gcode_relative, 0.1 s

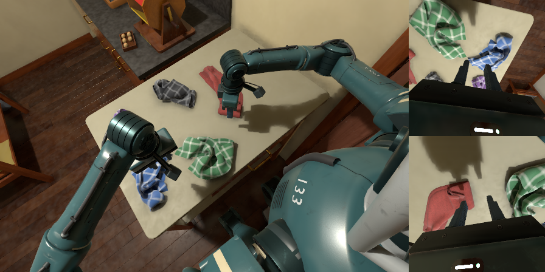R 445 -64 916, 0 0 -100, -70 72 0, 45. L 377 232 1014, 10 0 -99, 0 100 0, 35. Base. Camera 146 188 1505, 41 -17 -90, -56 -83 -9

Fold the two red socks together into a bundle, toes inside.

T1 G91 G1 X3.0 Y-1.8 Z-4.7 A0.2 B0.1 C0.3 S44.9
